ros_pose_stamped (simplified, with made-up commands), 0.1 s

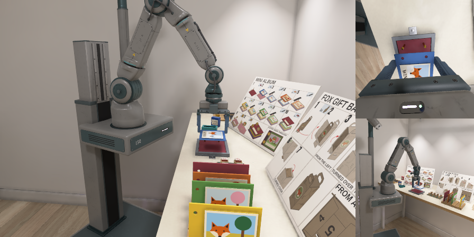R 435 95 75, 1 -3 -100, 91 41 -1, 99. Base. Camera 791 -773 370, -50 83 -26, 86 52 0
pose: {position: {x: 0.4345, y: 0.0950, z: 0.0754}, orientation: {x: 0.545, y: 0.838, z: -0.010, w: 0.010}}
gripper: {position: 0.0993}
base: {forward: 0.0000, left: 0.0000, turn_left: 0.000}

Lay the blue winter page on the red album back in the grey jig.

pose: {position: {x: 0.4285, y: 0.1079, z: 0.0723}, orientation: {x: 0.541, y: 0.840, z: -0.028, w: 0.038}}
gripper: {position: 0.0905}
base: {forward: 0.0001, left: 0.0000, turn_left: 0.000}
